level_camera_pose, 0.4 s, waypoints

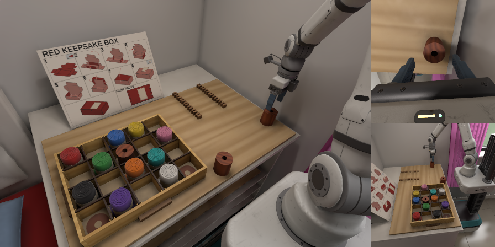R 373 471 644, 0 100 0, 73 0 68, 76. Base. Camera 593, 3 68 73, 100 -5 0
R593618411500600500573500568076 B500500500

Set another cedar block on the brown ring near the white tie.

R594627412500600500574500567076
